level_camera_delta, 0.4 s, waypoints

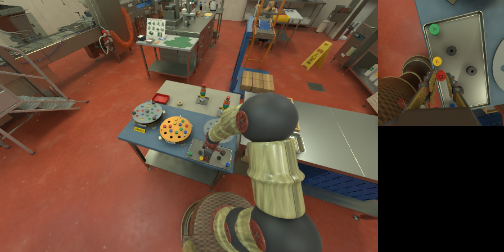R 133 846 373, 0 100 1, 48 -1 88, 26. Camera 1761, 0 79 61, 100 0 0

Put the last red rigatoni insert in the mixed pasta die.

R448442534500500500491
